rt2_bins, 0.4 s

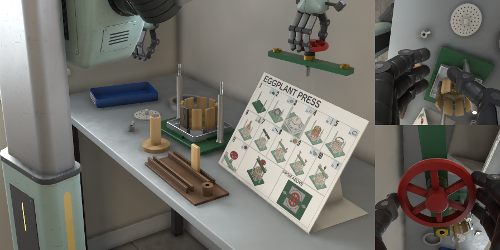R 583 -322 363, 0 0 -100, -100 0 0, 93, tips 0 -57 145, 23 48 146, 0 54 146, -23 50 147. L 437 225 249, -15 -1 -99, 99 6 -15, 21, tips 0 21 145, 23 -18 146, 0 -18 146, -23 -18 146. Base. Camera -766 -1180 780, 65 65 -39, 71 -71 0

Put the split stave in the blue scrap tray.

0 128 131 128 127 128 128 96 128 128 128 128 128 128 128 128 128 128 128 128 128 130 127 127 128 128 212 128 129 129 128 126 128 128 126 128 128 126 128 118 94 108
